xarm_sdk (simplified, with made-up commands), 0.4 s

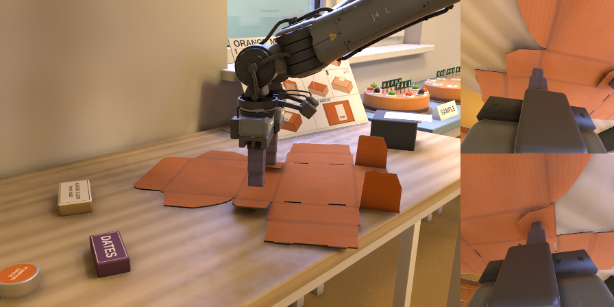R 459 -61 800, 1 7 -100, -7 -100 -7, 0. L 471 140 827, 0 0 -100, -7 -100 0, 0. Base. Camera 404 945 1133, 14 -94 -30, -99 -14 0
right.set_servo_cartesian([458.8, -61.4, 800.1, -176.0, -0.3, -4.0])
right.set_gripper_position(0)
left.set_servo_cartesian([471.3, 140.3, 826.8, -179.8, -0.1, -3.8])
left.set_gripper_position(0)
base.move(0.0, 0.0, 0.0)

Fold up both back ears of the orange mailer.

right.set_servo_cartesian([455.7, -60.8, 793.1, -176.0, -0.2, -4.0])
right.set_gripper_position(3)
left.set_servo_cartesian([475.9, 220.5, 823.6, -179.8, 0.0, -3.8])
base.move(0.0, 0.1, 0.0)
